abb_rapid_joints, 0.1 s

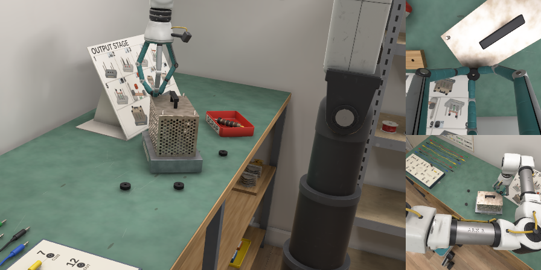R joints 62 57 -72 88 -105 84 151, 527 -315 173, 0 0 -100, 53 85 0, 20, tips 0 -15 197, 13 9 198, -17 6 198. Torso joints 541. Base. Camera 8 906 560, 27 -89 -36, -94 -32 9
MoveAbsJ [62.3,57.5,-71.6,88.1,-104.9,84.1,150.8], vmax, fine, tool0;
g_MoveTo 19.6;
Set_thumb [0.0,-15.0,196.6];
Set_index [13.0,9.1,197.6];
Set_middle [-16.8,5.5,198.2];
Set_torso [541.2];
Set_base [0.0,0.0,0.0];

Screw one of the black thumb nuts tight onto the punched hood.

MoveAbsJ [61.8,57.4,-70.9,88.3,-105.1,84.5,164.4], vmax, fine, tool0;
g_MoveTo 6.8;
Set_thumb [0.0,-16.0,196.6];
Set_index [13.0,10.1,197.6];
Set_middle [-16.8,5.5,197.2];
